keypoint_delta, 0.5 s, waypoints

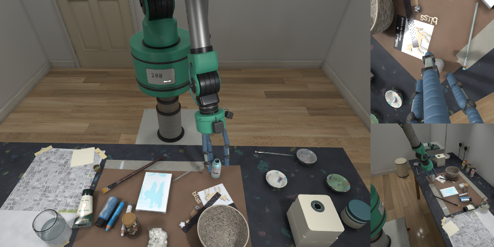R 94 681 521, 13 92 -38, -97 20 13, 63. Camera 750, -2 68 73, 100 2 0

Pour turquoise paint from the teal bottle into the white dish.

R500496500457510507542492494
